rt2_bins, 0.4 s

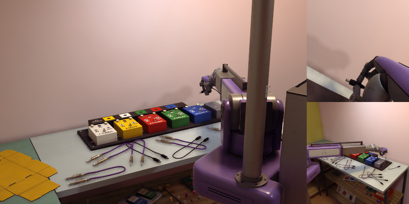R 632 -634 108, 31 -27 -91, 74 -54 41, 0, tips 19 37 104, 20 57 103, 7 32 70, -8 28 64, -17 31 56. Base. Camera -486 1102 797, 61 -72 -34, -77 -64 -2

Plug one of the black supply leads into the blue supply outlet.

0 139 146 135 100 141 161 254 128 128 128 128 128 128 128 128 128 128 128 128 128 128 128 128 128 128
